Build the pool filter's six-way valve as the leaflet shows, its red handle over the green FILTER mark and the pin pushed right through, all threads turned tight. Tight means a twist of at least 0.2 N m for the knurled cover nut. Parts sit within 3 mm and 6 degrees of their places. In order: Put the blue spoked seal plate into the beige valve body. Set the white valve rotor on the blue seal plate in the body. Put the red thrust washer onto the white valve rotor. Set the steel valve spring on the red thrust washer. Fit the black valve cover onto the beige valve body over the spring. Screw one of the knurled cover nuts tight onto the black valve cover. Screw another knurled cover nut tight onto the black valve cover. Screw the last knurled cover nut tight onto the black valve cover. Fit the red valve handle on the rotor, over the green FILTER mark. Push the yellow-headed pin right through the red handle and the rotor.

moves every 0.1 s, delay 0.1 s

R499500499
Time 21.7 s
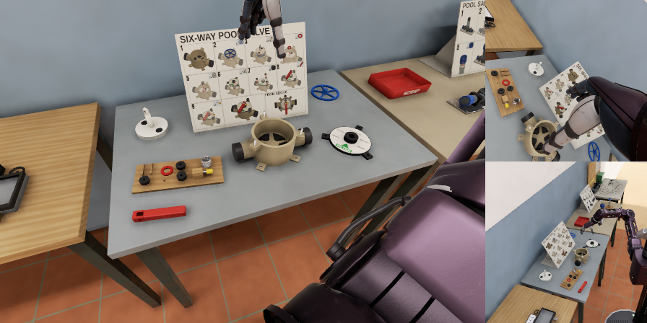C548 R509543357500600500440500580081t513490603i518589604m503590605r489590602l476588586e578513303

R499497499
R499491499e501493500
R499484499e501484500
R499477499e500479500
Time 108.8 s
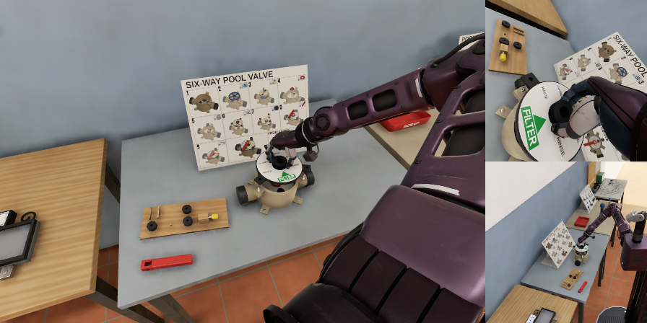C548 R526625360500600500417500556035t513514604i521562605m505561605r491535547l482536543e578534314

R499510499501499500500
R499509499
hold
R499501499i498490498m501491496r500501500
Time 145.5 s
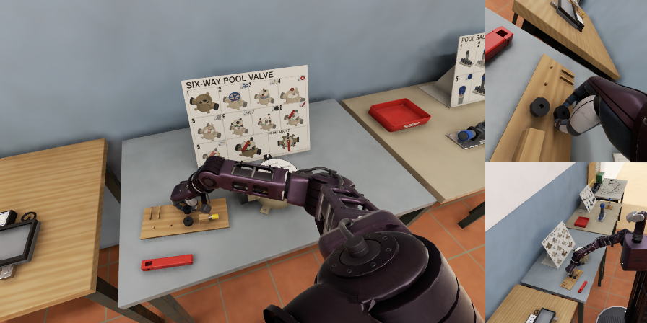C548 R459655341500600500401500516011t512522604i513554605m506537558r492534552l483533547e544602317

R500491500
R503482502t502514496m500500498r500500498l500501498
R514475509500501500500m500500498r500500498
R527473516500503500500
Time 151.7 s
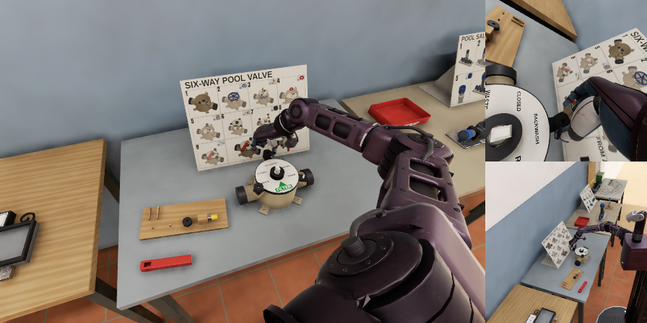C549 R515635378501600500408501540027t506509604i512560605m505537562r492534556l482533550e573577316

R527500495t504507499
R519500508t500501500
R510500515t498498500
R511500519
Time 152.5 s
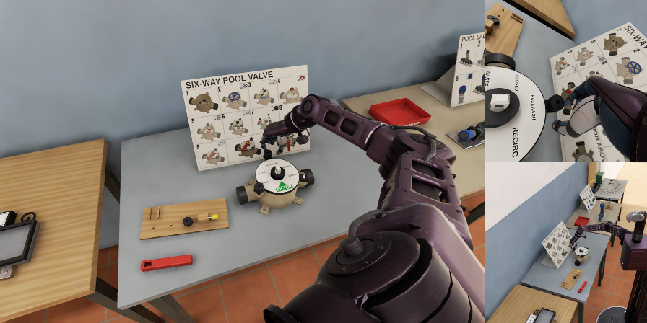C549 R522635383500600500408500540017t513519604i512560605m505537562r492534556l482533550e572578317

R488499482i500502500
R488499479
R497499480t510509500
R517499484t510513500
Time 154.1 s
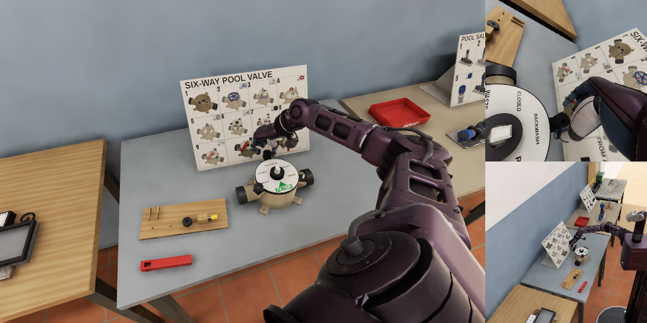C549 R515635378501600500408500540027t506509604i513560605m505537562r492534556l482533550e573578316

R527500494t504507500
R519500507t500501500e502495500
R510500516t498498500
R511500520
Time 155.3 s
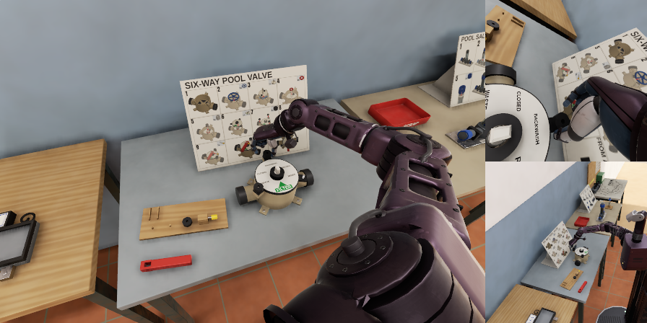C549 R516635379501600500408501540027t505509604i512560605m505537562r492534556l482533550e573577316

R527499494
R519500507t500501500
R510500516t498498500
R511500520
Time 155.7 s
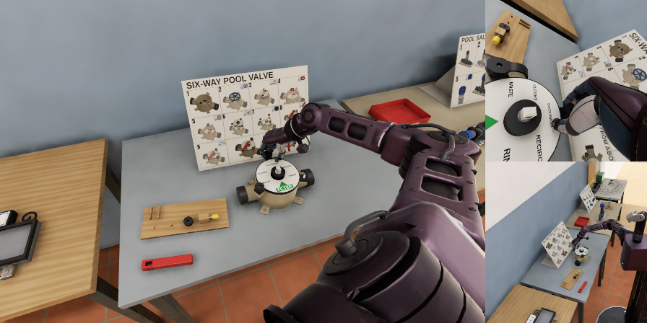C548 R523635376500600500408500539017t515521604i514565606m505537562r492534556l482533550e579573315

R502501518i499491499
R481500513i500490498
R471499503i500496499
R479499491i499500500
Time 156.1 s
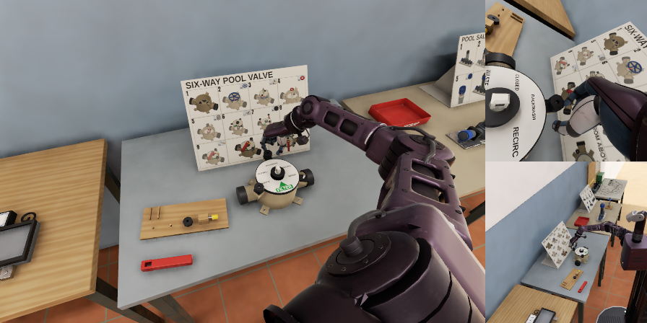C549 R522635383500600500408500540017t513518604i513560605m505537562r492534556l482533550e572578317

R488499483i500502501
R488499480t506506500
R487499483t509509500
Rt509513500
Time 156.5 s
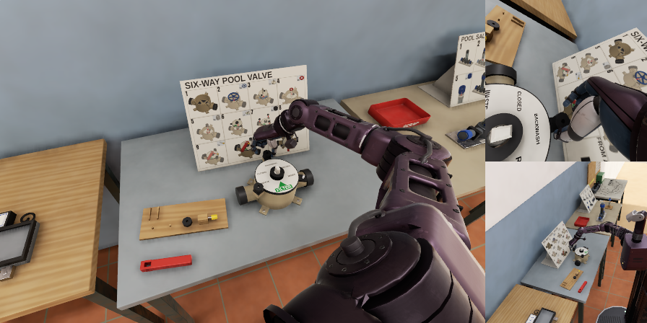C549 R516635379501600500408501540027t505509604i512561605m505537562r492534556l482533550e573578316

Rt505511499
Rt500502500
Rt498498500
hold
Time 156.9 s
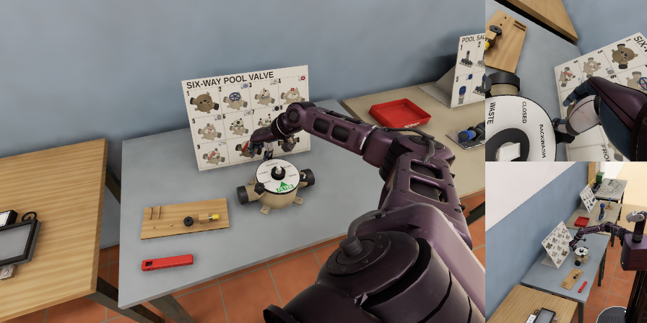C549 R514635376500600500408500540015t515521604i513561606m505537562r492534556l482533550e574578316

R499499498
Rt499499500
R500500499
hold
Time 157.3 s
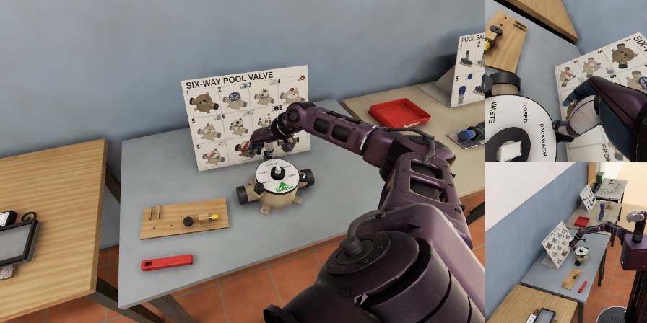C548 R514635376500600500408500540018t513518604i513561606m505537562r492534556l482533550e574578316

hold
hold
R517499494
R533499491
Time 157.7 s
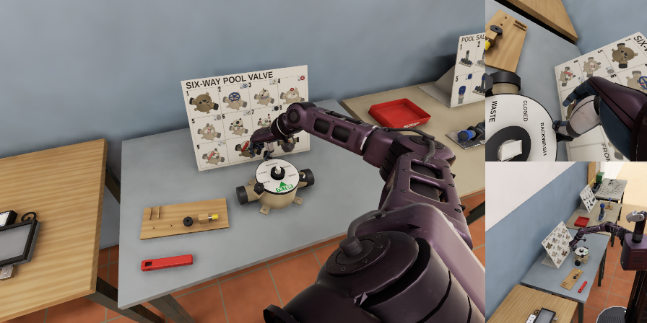C549 R515635376500600500408500540018t513518604i513561606m505537562r492534556l482533550e574578316

R527499500
R513500511
R509500519
R509500521i498492499
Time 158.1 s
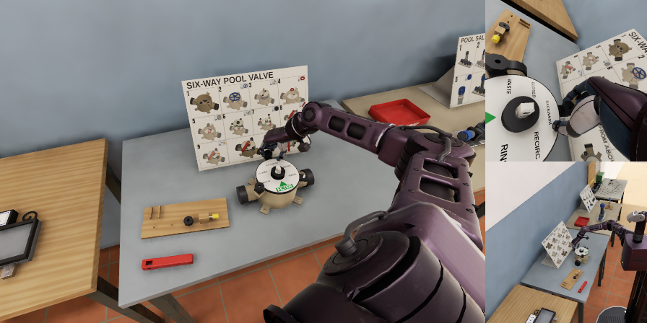C548 R524635378500600500408500539022t513518604i515569606m505537562r492534556l482533550e579574315

R493501517i499487498
R473500510i500489498e479510512
R472498497i500499500
R485498485
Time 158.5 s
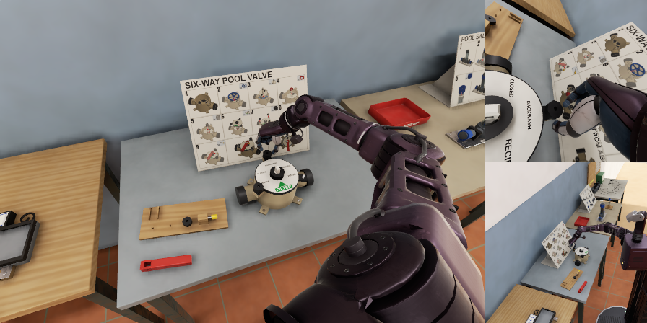C549 R519635383500600500408500540017t512517604i513557604m505537562r492534556l482533550e571578318

R490499480i500503501
R491499480t508506500
R506499483t510509500
R525499488t507510499
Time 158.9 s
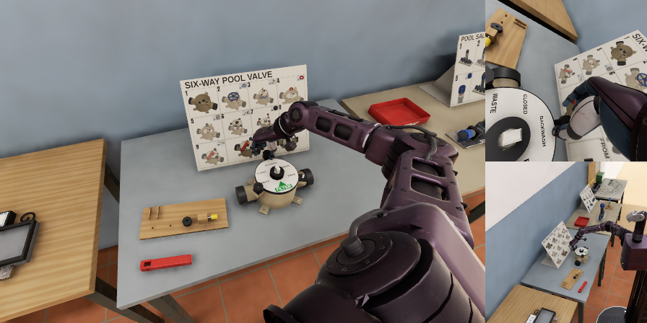C548 R516635376500600500408500539021t511515605i513560605m505537562r492534556l482533550e574576317

R524500500t501502500
R513500512t498499500
R510500519
R510501521i497493499
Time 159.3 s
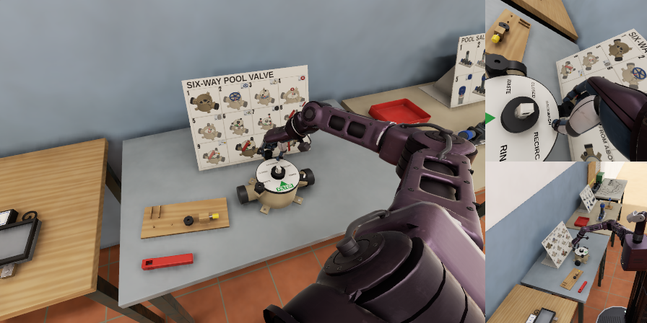C548 R524635378500600500408500539021t514519604i515569606m505537562r492534556l482533550e579573315

R493501517i498488499
R473499510i500490498
R473498497i500498500
R484499485i500501500
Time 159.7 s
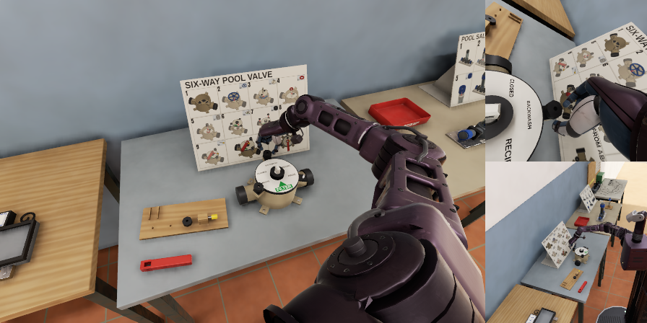C549 R519635383500600500408500540017t512517604i512558605m505537562r492534556l482533550e571578318

R489499480
R491499480t508506500i500501500
R507499483t509510500
R525499488t506510499
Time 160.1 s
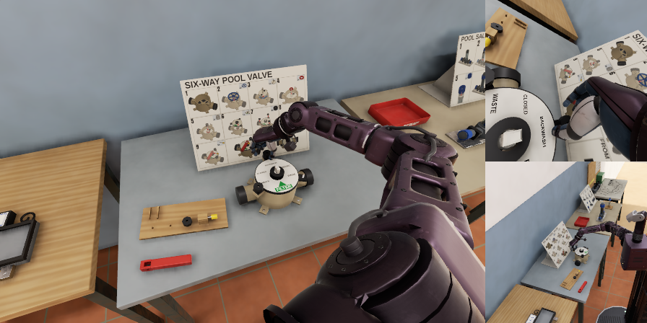C548 R516635376500600500408500539021t512515605i512560605m505537562r492534556l482533550e574577316

R524500500t501502500
R513500512t499499500
R510500519
R510501521i499493499
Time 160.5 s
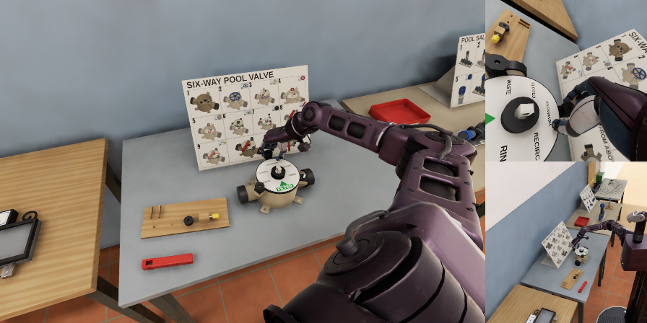C548 R524635378500600500408500539021t514519604i514569606m505537562r492534556l482533550e579574315

R493501517t499499500i499488499
R473499510i500490499
R473498497i500498500
R484499486i500501500
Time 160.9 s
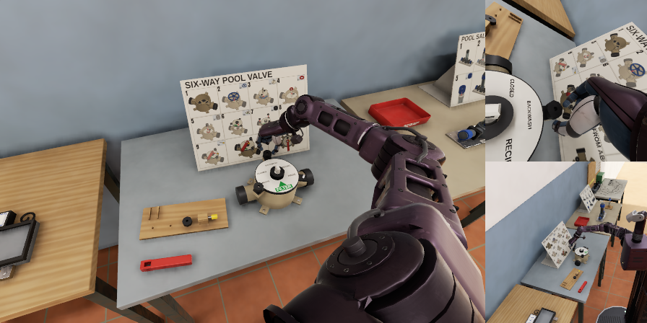C549 R520635383500600500408500540017t513518604i513559605m505537562r492534556l482533550e571579318

R490500480t503503500
R491499480t508506500i500502500
R507499483t509510500
R525500488t507511500
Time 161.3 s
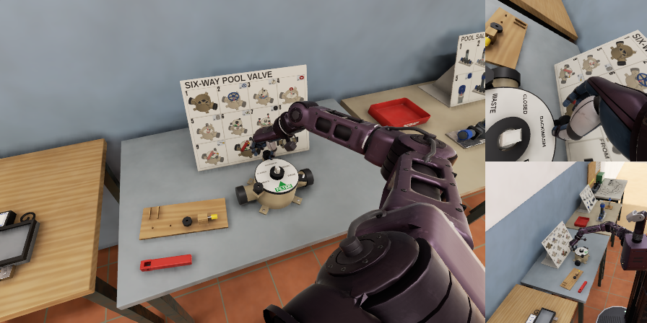C548 R516635376500600500408500539021t512514604i513560605m505537562r492534556l482533550e574577316

R525500500t501503500
R513500512t499499500
R510500519i499497500e491506505
R510500520t498498500i498492500e490505506
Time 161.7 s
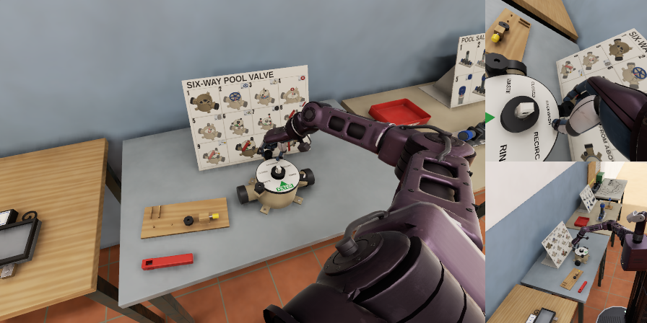C548 R524635378500600500408500539021t514519604i514569606m505537562r492534556l482533550e579574315

R492500516i499488499e484510509
R472499510i499489499e478513511
R474499497i500498499
R485499486i500501500
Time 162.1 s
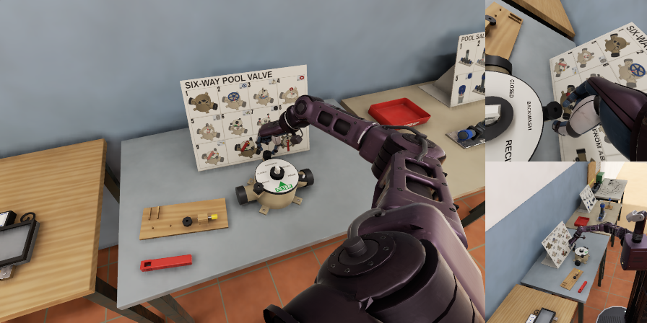C549 R519636383500600500408500540018t512517604i512558605m505537562r492534556l482533550e571578318

R490499481t503503500i500503500
R489500480t509505500
R498499485t515507501
R509499492t518511501
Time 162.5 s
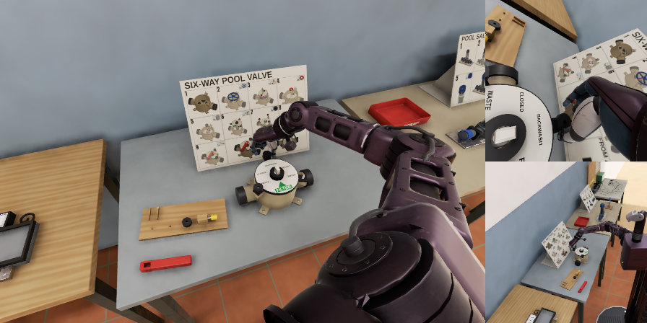C549 R516636377501600500408500539026t502510604i513560605m505537562r492534556l482533550e573577316

R513499503t511510499
R510501508t501502500
R505501506t497498500
Rt495497500
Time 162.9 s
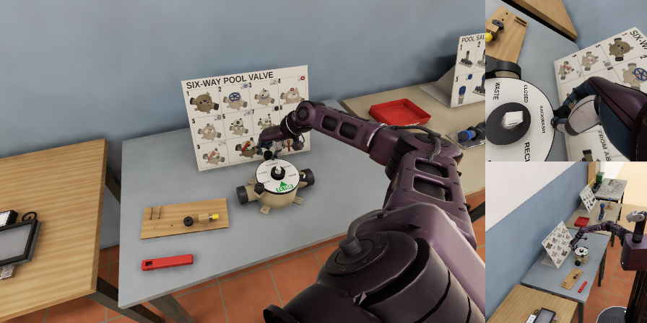C548 R521636378500600500408500540015t517521604i513560605m505537562r492534556l482533550e575576316

Rt497498500
hold
R499499499500501500500
R499499500500507500500
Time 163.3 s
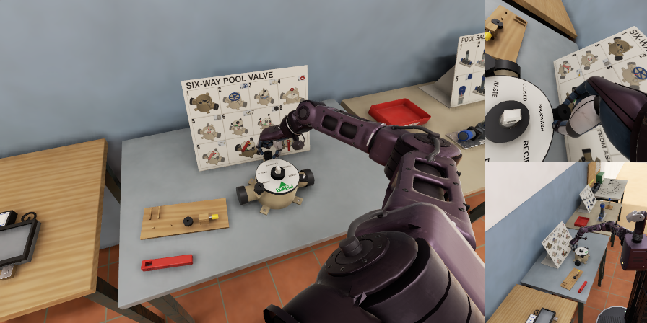C548 R521636379500600500408500540018t513518604i513560605m505537562r492534556l482533550e575576316

R499498499500514499500
R499498499500517499500
R499499499501516500500
R499499499501510501500
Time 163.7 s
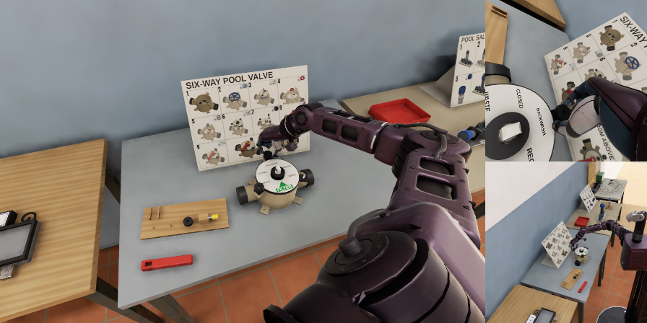C548 R521635379501600500418501557018t513518604i513560605m505537562r492534556l482533550e577574315

hold
hold
R499500499t499504500i500496500
hold
Rt500504500
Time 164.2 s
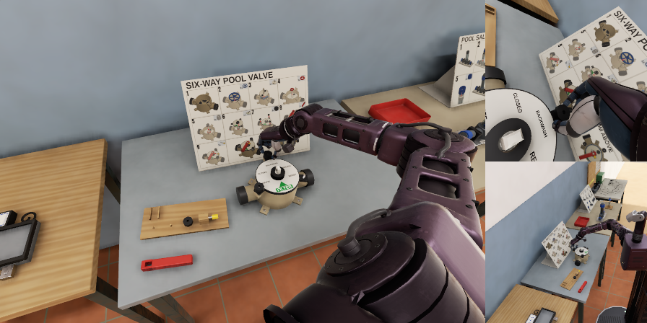C548 R521635379500600501421500562015t513520604i513559605m505537562r492534556l482533550e578573315

Rt500504500i500496500
Rt500499500i501500500
Rt501513497i502487497m500500499r500500499l500500499
Rt503526490i504475490m500500497r500500497l500500498
Rt504534484i505467484l501500498
Rm500500497l501501498
Rt504533484i504467483m500500497r500500498l501501498
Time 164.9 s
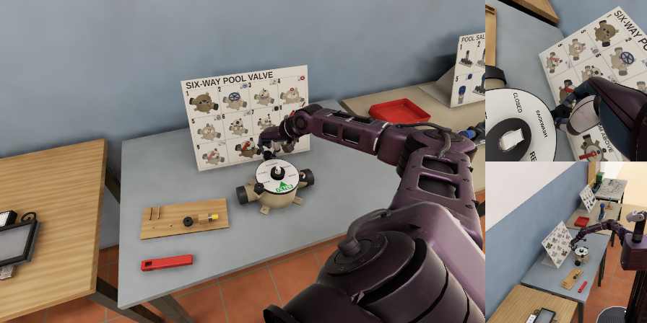C549 R521636379500600501421500562009t513524604i514555605m505537559r492534553l482533548e578573315

Rr500500498
Rm500500497r500500498l500500498
Rr500500498l500500498
hold
Rm500500498r500500498l500500498
hold
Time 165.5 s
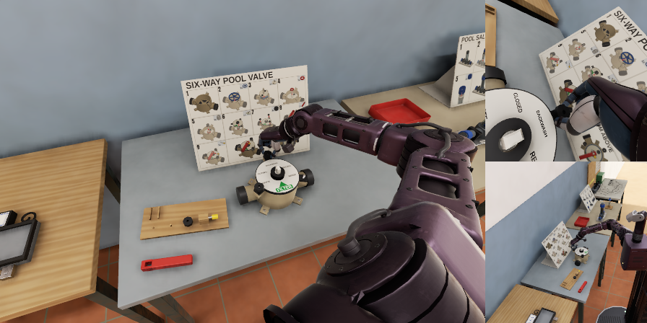C548 R521635379500600501421500562009t513524604i514555605m505537555r492534550l482534545e578573315

R498499499
Rt505533484i505468483m500501499r500501499l500501499
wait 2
R499500499499515499500
R499500499499529499500t505534483m500500499r500501499
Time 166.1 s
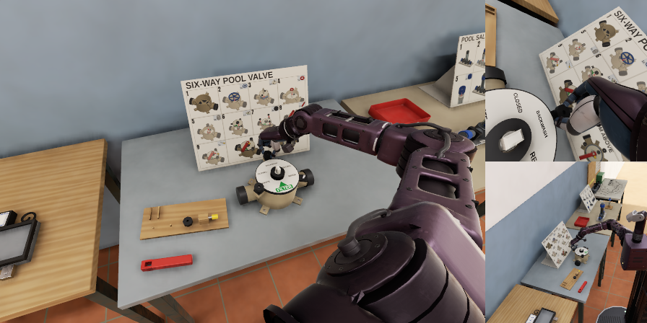C548 R520636379500600500423500564010t512524604i513555605m505538553r492535548l482535543e578573315

R499500499500534500500
R499500499501535500500
R500499500501536500500t513533484r499501499
R500499501500536500500
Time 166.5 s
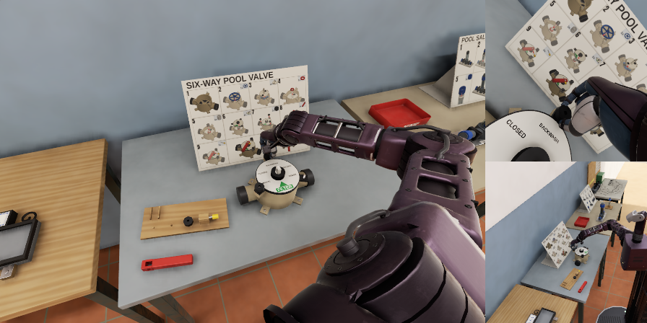C548 R520636378501600500464501593008t504526603i515554605m505538552r492535547l482535543e579573314

R501499500500535500500t517533484
R501499499500534500500t518534483
R501499499500528499500
R501499499500521499500t520534483e487507506
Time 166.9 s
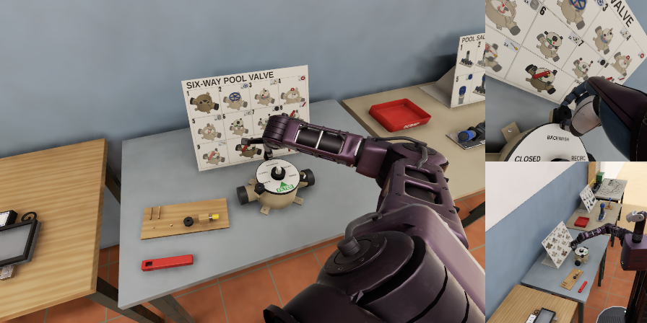C549 R520636379500600499513501599007t502526603i516553605m505538552r491536547l482535543e574581315

R501499498500517499500t522534483e490499508
R500499498500516499500t523534482i503470484e491486513
R501499498500513500500e492480514
R500499498500499500500e501502498
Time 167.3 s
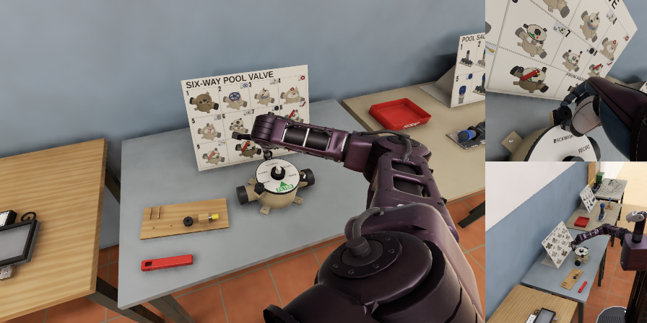C549 R520635379500600500537500593007t501526603i516553604m505538552r491536547l482535543e568580319

hold
hold
hold
hold
R502498498t518532485i503472485
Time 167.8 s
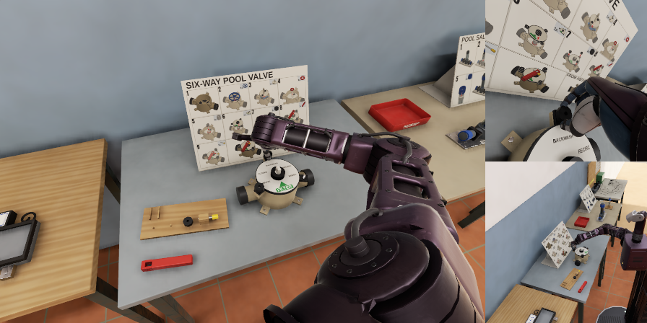C549 R520636379500600500533500594007t502525603i516553605m505538552r491536547l482535543e568581319

R503497497t510513497i500488496
R503496497t500499500i500501500e503492502
R503496497t500497500i500503500e502491503
Rt500495500i500504500
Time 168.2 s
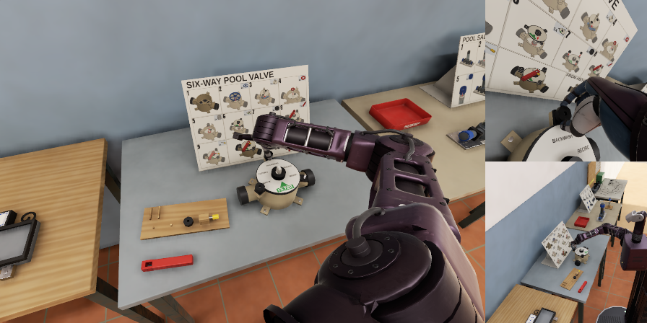C549 R521635378500600500533500594009t501524603i516555605m505538552r491536547l482535543e570579319

Rt505488500i499510500m500499504r500499503l500500502
Rt508490501i498511500m500499505l500499503
Rt509494501i497508500r500498506l500498505
Rt506499501i497500500m500500505
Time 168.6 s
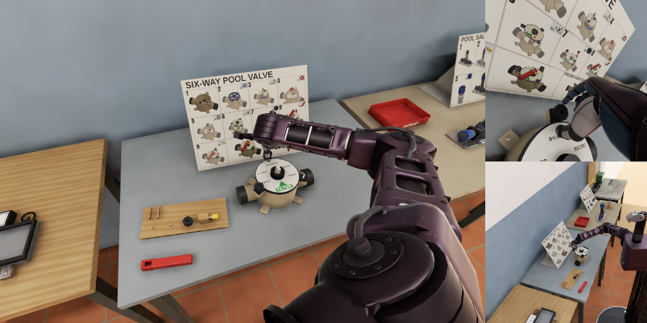C548 R521634379500600500534500594024t507514603i515566605m505537556r491535549l482534545e569578320

Rt504501501m500500505r500500503l500500503
R499494499r500500502l501500501
R498485498500499500500m500500503l501500501e503489502
R492481493500496500500t501500500r500500502l501500501e503486503
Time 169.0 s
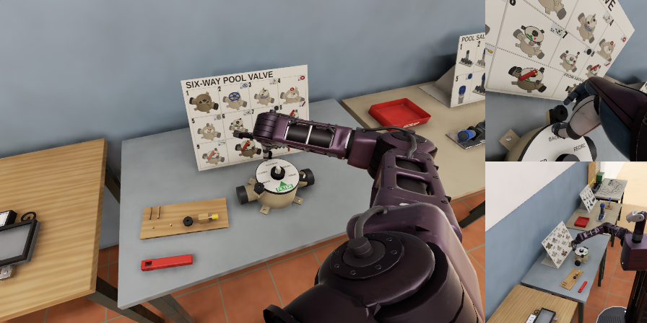C548 R521634378500600500534500594023t512514604i513564605m505536561r491534553l481533548e569578319

R481485484500492500500l500500501e501487504
R471494476500488500500l500500501e497492505
R464502471500485500500e493499505
R461508469499484500500e488506505
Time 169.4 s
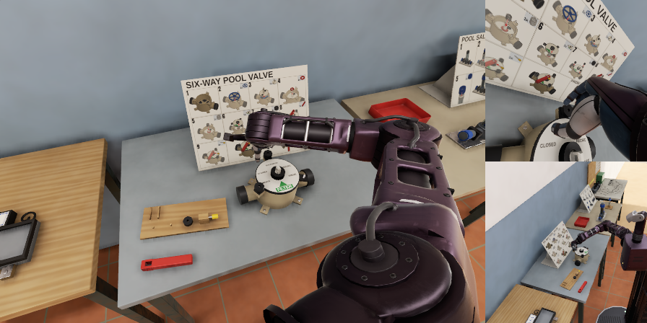C548 R511628371500600500520500598023t512514604i513564605m505536562r491534555l482533550e569573321

R460511468499484500500e484509506
R460512468500483500500e483510506
R460512467500483500500e482512505
R460511468500483501500e479514504
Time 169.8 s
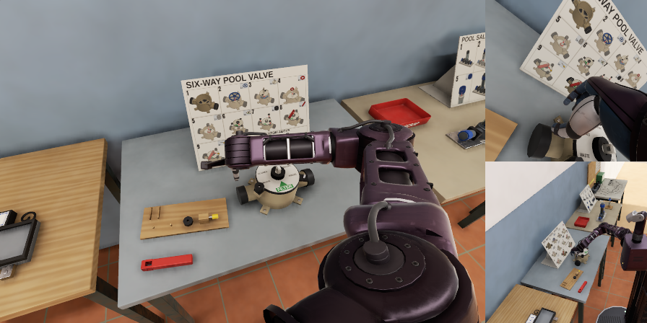C548 R496632359501600500498500600023t512514604i513564605m505536562r491534555l482533550e563577324

R460512468500483501500e477514504
R460512467500483500500
R461512468500484500500
R463512470499485500500
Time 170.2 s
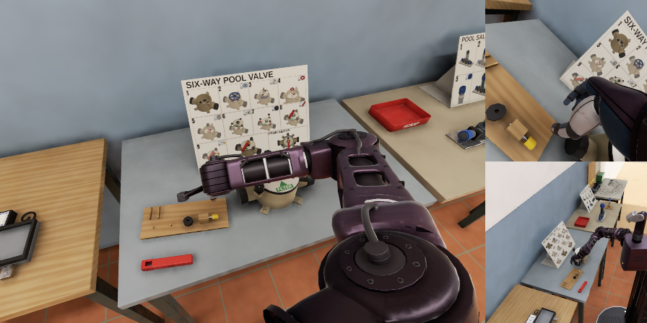C548 R476638344501600500470500595023t512514604i513564605m505536562r491534555l482533550e552583326

R466512472499486500500
R472510477500488500500
R480507483500491501500
R489503490500495501500
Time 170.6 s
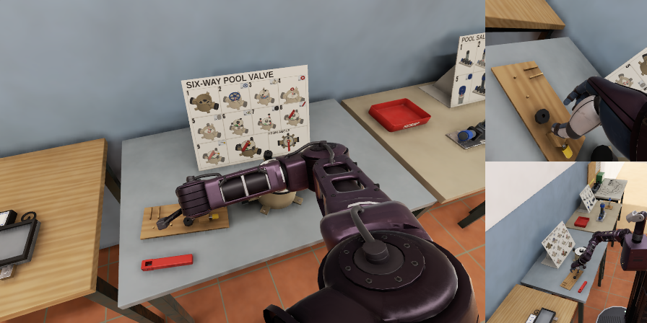C548 R463643333501600500452500588023t512514604i513564605m505536562r491534555l482533550e542590326

hold
hold
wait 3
R500500500
hold
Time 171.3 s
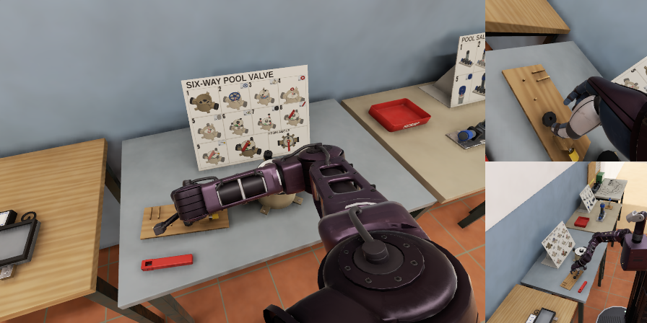C548 R461644331500600500449500586023t512514604i513564605m505536562r491534555l482533550e540591325

R500500499
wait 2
R500508499
R500516499e499504498
R500518498e498505497
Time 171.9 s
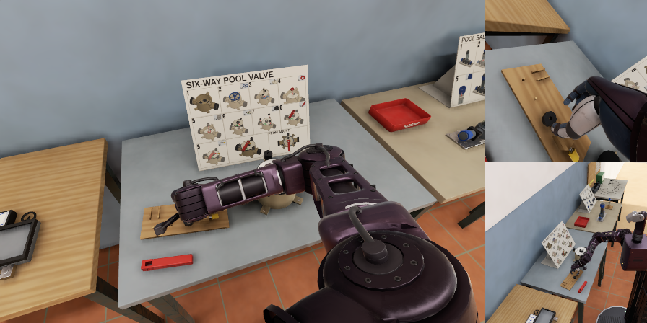C548 R461645332500600500449500586023t512514604i513564605m505536562r491534555l482533550e540592325

R500517499t500506500i500494500e499506496
R500517499t500512500i500488500
R499513499i500488500
R499508499t500503500i500498500
